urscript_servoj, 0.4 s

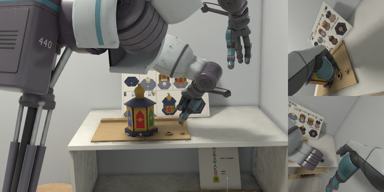R joints -10 135 24 124 71 -40 78, 664 -259 328, 0 0 -100, 100 0 0, 119, tips 21 -14 152, 30 130 154, 6 130 154. L joints 111 5 -117 81 63 -103 111, 736 -11 76, -16 40 -90, -79 -61 -13, 0, tips 21 -51 151, 27 -67 153, 9 -56 80. Torso joints 488. Base. Camera -665 -645 513, 85 49 -21, 49 -87 -4
servoj([-0.1702, 2.3518, 0.4111, 2.1583, 1.2467, -0.6965, 1.3624]) # right
rq_move(0) # right
set_thumb([0.021, -0.014, 0.152]) # right
set_index([0.030, 0.130, 0.154]) # right
set_middle([0.006, 0.130, 0.154]) # right
servoj([1.9373, 0.0822, -2.0442, 1.4161, 1.0910, -1.7935, 1.9335]) # left
rq_move(255) # left
set_thumb([0.021, -0.051, 0.151]) # left
set_index([0.027, -0.067, 0.153]) # left
set_middle([0.009, -0.056, 0.080]) # left
set_torso([0.488])
set_base([0.000, 0.000, 0.0000])

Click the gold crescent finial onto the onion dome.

servoj([-0.1734, 2.3528, 0.4113, 2.1585, 1.2438, -0.6964, 1.3655]) # right
set_middle([0.006, 0.130, 0.155]) # right
servoj([2.0595, 0.1637, -2.0091, 1.5627, 1.1416, -1.8578, 1.9331]) # left
set_thumb([0.025, -0.071, 0.142]) # left
set_index([0.029, -0.047, 0.144]) # left
set_middle([0.009, -0.056, 0.079]) # left
set_base([0.000, 0.000, 0.0002])
